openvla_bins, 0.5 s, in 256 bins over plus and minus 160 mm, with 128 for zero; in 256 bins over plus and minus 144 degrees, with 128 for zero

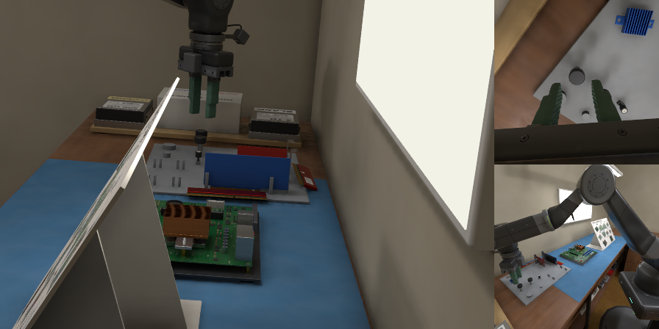R -88 -109 1632, -7 96 25, 71 23 -66, 36. Base. Camera 1171, 7 -96 -26

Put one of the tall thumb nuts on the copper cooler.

127 157 135 128 128 128 83 128 128 128
